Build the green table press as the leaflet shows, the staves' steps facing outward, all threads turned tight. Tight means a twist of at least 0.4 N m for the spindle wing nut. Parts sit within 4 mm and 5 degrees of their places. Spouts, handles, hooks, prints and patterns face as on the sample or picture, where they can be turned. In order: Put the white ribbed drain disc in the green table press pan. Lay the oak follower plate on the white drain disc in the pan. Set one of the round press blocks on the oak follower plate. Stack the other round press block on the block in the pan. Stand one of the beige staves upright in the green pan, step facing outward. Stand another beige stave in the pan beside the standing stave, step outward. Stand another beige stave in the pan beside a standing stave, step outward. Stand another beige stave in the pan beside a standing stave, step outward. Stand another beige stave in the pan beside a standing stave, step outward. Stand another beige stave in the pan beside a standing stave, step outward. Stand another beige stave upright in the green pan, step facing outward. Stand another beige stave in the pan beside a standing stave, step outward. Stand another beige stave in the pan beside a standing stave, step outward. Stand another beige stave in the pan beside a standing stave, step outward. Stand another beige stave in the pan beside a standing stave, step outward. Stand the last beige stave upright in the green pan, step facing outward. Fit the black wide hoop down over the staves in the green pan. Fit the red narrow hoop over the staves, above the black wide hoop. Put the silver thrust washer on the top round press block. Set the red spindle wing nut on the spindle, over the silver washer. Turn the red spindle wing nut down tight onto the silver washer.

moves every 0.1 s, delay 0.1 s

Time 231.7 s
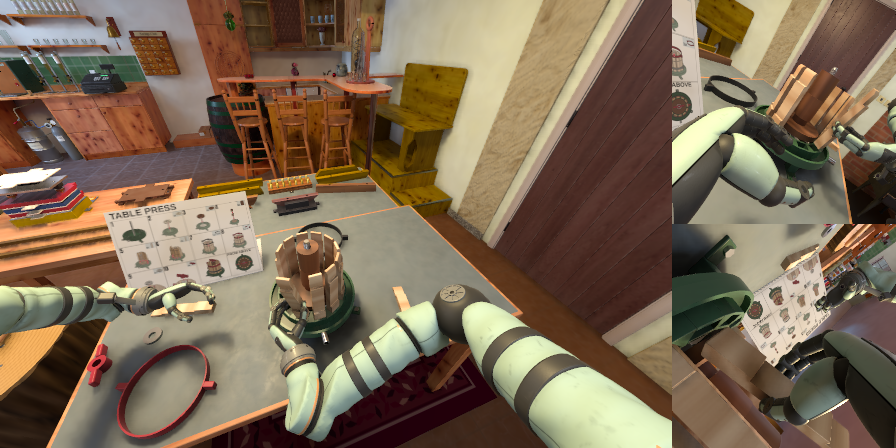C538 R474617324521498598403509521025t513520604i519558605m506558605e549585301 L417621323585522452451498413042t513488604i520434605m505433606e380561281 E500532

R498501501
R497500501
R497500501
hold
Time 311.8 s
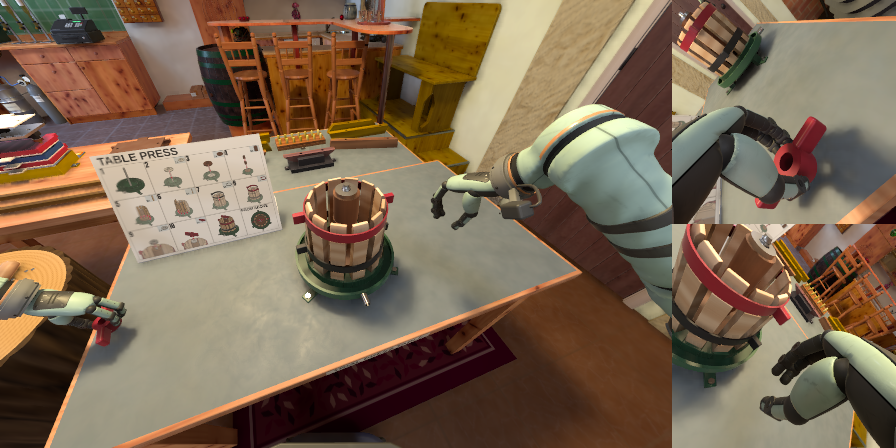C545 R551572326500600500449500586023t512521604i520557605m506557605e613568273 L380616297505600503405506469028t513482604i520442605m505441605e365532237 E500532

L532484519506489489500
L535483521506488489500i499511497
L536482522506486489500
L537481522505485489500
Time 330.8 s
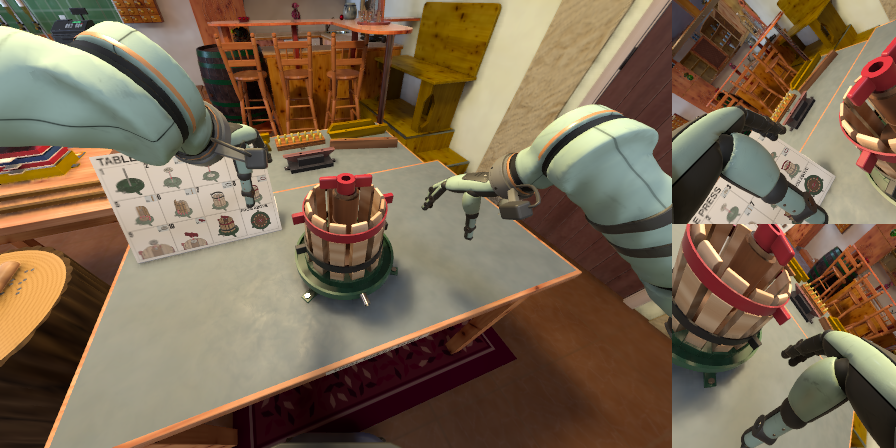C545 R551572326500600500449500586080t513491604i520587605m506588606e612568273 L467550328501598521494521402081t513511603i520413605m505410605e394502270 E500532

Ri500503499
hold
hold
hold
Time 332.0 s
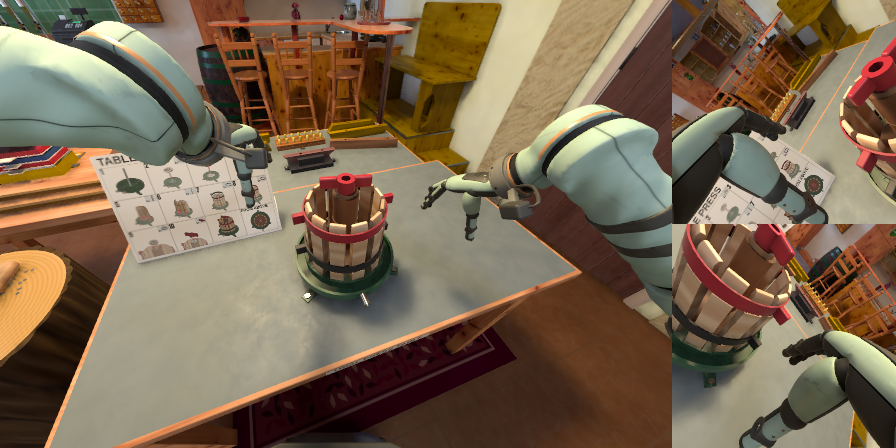C545 R551572326500600500449500586080t513489603i520589604m506589605e612568273 L467550328501598521494521402081t513511603i520413605m505410605e394502270 E500532

done
